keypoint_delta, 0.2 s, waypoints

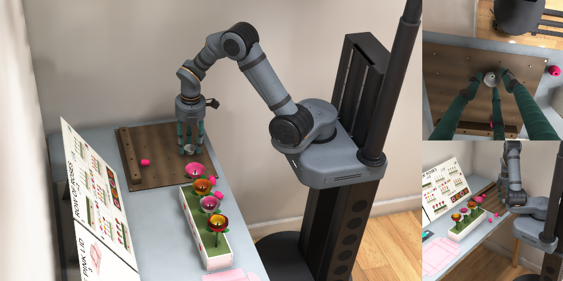R -14 1299 1555, 1 100 0, 91 -1 -41, 51. Base. Camera 1332, 3 63 77, 100 -5 0

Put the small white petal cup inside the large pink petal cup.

R500502500500500500500500500 B500500500
